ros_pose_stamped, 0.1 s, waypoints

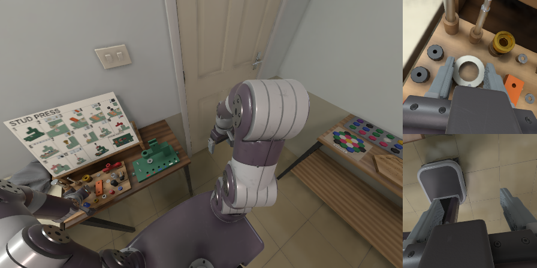R 276 -308 195, 0 0 -100, 0 -100 0, 94. L 498 377 18, 67 18 -72, 26 -96 0, 49. Base. Camera 7 -39 733, 54 -33 -77, -52 -86 0
right_pose: {position: {x: 0.2758, y: -0.3080, z: 0.1954}, orientation: {x: -1.000, y: 0.000, z: 0.001, w: 0.000}}
right_gripper: {position: 0.0940}
left_pose: {position: {x: 0.4983, y: 0.3773, z: 0.0179}, orientation: {x: -0.919, y: -0.123, z: -0.372, w: 0.049}}
left_gripper: {position: 0.0491}
base: {forward: 0.0000, left: 0.0000, turn_left: 0.000}

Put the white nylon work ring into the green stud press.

right_pose: {position: {x: 0.2757, y: -0.3086, z: 0.1953}, orientation: {x: -1.000, y: 0.000, z: 0.000, w: 0.000}}
left_pose: {position: {x: 0.4983, y: 0.3773, z: 0.0199}, orientation: {x: -0.918, y: -0.126, z: -0.372, w: 0.050}}
left_gripper: {position: 0.0440}
base: {forward: 0.0001, left: -0.0005, turn_left: 0.000}
